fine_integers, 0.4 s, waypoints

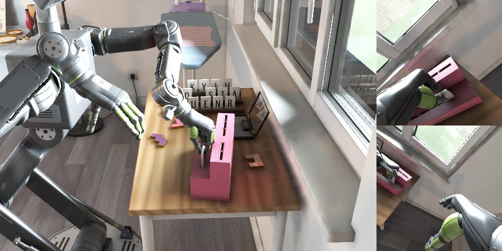R 317 -396 364, 0 0 -100, 100 0 0, 96, tips 15 -12 123, 21 106 124, 4 106 125, -13 107 122, -28 104 102. L 498 -102 132, 5 -1 -100, -100 -1 -5, 0, tips 15 -39 125, 16 -56 126, 6 -44 71, -10 -40 63, -22 -40 57. Base. Camera 572 -1181 812, -10 87 -48, 99 10 -2
31673,-39552,36440,-22195,-22192,18,9600,1495,-1204,12306,2111,10565,12424,395,10633,12532,-1254,10668,12163,-2815,10436,10223,49824,-10214,13203,-22153,21908,-651,0,1480,-3863,12511,1592,-5606,12613,622,-4372,7119,-994,-4035,6283,-2176,-4002,5661,0,0,0

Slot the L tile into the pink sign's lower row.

31665,-39557,36444,-22198,-22192,29,9600,1492,-1200,12307,2112,10562,12425,393,10631,12533,-1256,10666,12164,-2816,10434,10224,49651,-10146,13284,-22154,21905,-654,213,1466,-3378,12507,1487,-6047,12615,617,-4365,7137,-998,-4037,6273,-2150,-4007,5653,0,-10,-1
